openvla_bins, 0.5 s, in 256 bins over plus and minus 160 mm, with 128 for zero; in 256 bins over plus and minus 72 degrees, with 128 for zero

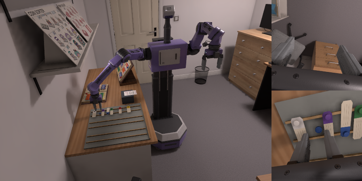R -312 152 1414, 8 86 51, 99 -13 6, 33. L 496 -153 1120, 8 86 51, 99 -13 7, 94. Base. Camera 884, -8 -86 -51

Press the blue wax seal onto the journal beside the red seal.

128 146 138 128 128 128 49 128 128 128 128 128 128 255 128 128 128
